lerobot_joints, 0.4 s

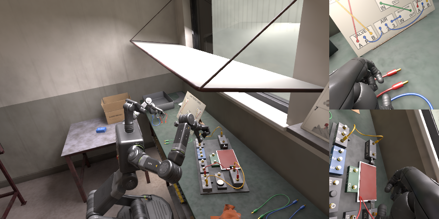R joints 132 66 -83 108 95 -84 1, 482 -299 273, 19 -25 -95, 79 61 0, 14, tips 17 27 107, 17 67 108, 6 44 74, -10 40 66, -22 39 59. L joints 12 69 29 75 96 -91 -27, 409 571 37, -9 -33 -94, -96 26 0, 13, tips 17 -27 107, 17 -67 108, 6 -44 74, -10 -40 66, -21 -39 59. Torso joints 175. Base. Camera 23 -1288 1025, 21 88 -42, 95 -29 -13
{"right_j1.pos": 132.4, "right_j2.pos": 65.7, "right_j3.pos": -83.4, "right_j4.pos": 107.6, "right_j5.pos": 94.5, "right_j6.pos": -84.2, "right_j7.pos": 1.0, "right_grip.pos": 14, "right_thumb_x.pos": 16.9, "right_thumb_y.pos": 26.7, "right_thumb_z.pos": 106.7, "right_index_x.pos": 17.4, "right_index_y.pos": 67.2, "right_index_z.pos": 107.8, "right_middle_x.pos": 6.4, "right_middle_y.pos": 43.7, "right_middle_z.pos": 74.2, "right_ring_x.pos": -9.7, "right_ring_y.pos": 40.0, "right_ring_z.pos": 65.9, "right_little_x.pos": -21.7, "right_little_y.pos": 39.0, "right_little_z.pos": 59.1, "left_j1.pos": 11.7, "left_j2.pos": 68.7, "left_j3.pos": 29.3, "left_j4.pos": 74.8, "left_j5.pos": 96.3, "left_j6.pos": -91.4, "left_j7.pos": -27.5, "left_grip.pos": 14, "left_thumb_x.pos": 17.4, "left_thumb_y.pos": -27.2, "left_thumb_z.pos": 106.7, "left_index_x.pos": 17.3, "left_index_y.pos": -66.7, "left_index_z.pos": 107.7, "left_middle_x.pos": 5.9, "left_middle_y.pos": -43.6, "left_middle_z.pos": 74.4, "left_ring_x.pos": -9.9, "left_ring_y.pos": -39.9, "left_ring_z.pos": 66.4, "left_little_x.pos": -21.0, "left_little_y.pos": -39.4, "left_little_z.pos": 59.3, "t1.pos": 174.6, "forward.pos": 0.0, "left.pos": 0.0, "turn_left.pos": 0.0}

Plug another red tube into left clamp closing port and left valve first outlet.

{"right_j1.pos": 132.4, "right_j2.pos": 65.7, "right_j3.pos": -83.4, "right_j4.pos": 107.6, "right_j5.pos": 94.5, "right_j6.pos": -84.2, "right_j7.pos": 1.0, "right_grip.pos": 14, "right_thumb_x.pos": 16.5, "right_thumb_y.pos": 26.8, "right_thumb_z.pos": 106.0, "right_index_x.pos": 17.4, "right_index_y.pos": 67.1, "right_index_z.pos": 107.7, "right_middle_x.pos": 6.3, "right_middle_y.pos": 43.6, "right_middle_z.pos": 74.9, "right_ring_x.pos": -9.7, "right_ring_y.pos": 40.1, "right_ring_z.pos": 65.4, "right_little_x.pos": -21.2, "right_little_y.pos": 39.1, "right_little_z.pos": 59.0, "left_j1.pos": 10.2, "left_j2.pos": 67.1, "left_j3.pos": 30.4, "left_j4.pos": 77.9, "left_j5.pos": 95.4, "left_j6.pos": -90.8, "left_j7.pos": -25.6, "left_grip.pos": 14, "left_thumb_x.pos": 17.4, "left_thumb_y.pos": -27.1, "left_thumb_z.pos": 106.7, "left_index_x.pos": 17.0, "left_index_y.pos": -67.3, "left_index_z.pos": 108.0, "left_middle_x.pos": 5.9, "left_middle_y.pos": -43.7, "left_middle_z.pos": 74.4, "left_ring_x.pos": -10.2, "left_ring_y.pos": -40.1, "left_ring_z.pos": 65.8, "left_little_x.pos": -21.5, "left_little_y.pos": -39.5, "left_little_z.pos": 58.8, "t1.pos": 174.5, "forward.pos": 0.0, "left.pos": 0.0, "turn_left.pos": 0.0}
